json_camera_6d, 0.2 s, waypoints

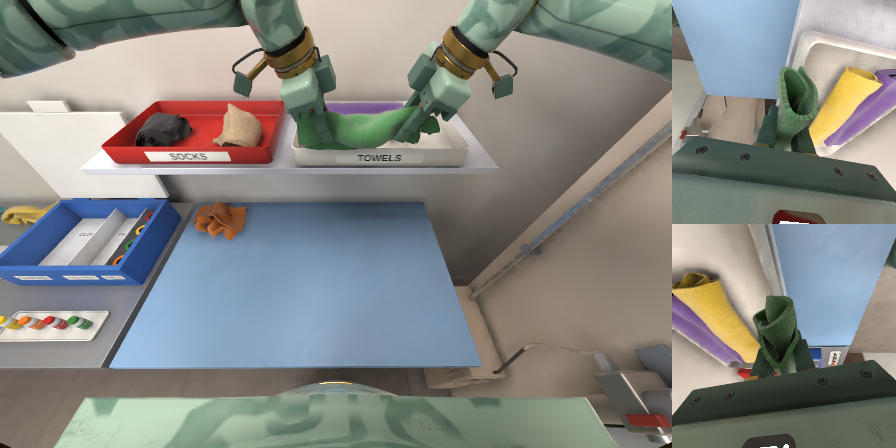R 124 -179 425, -38 43 82, 0 89 -46, 23. L -15 -175 422, 34 44 83, 0 -88 47, 18. Base. Head 0 50. Camera 1474, 0 -64 -77
{"right": {"position": [0.124, -0.179, 0.425], "rotation": [0.927, 0.172, 0.334, 0.001, 0.888, -0.460], "gripper": 0.023}, "left": {"position": [-0.015, -0.175, 0.422], "rotation": [-0.942, 0.153, 0.300, 0.005, -0.884, 0.467], "gripper": 0.018}, "base": [0.000, 0.000, 0.000], "head": [-0.001, 0.873]}

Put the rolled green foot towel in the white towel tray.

{"right": {"position": [0.127, -0.198, 0.438], "rotation": [0.927, 0.172, 0.334, 0.000, 0.889, -0.458], "gripper": 0.021}, "left": {"position": [-0.012, -0.193, 0.434], "rotation": [-0.942, 0.153, 0.300, 0.004, -0.886, 0.464], "gripper": 0.016}, "base": [0.000, 0.000, 0.000], "head": [-0.001, 0.872]}
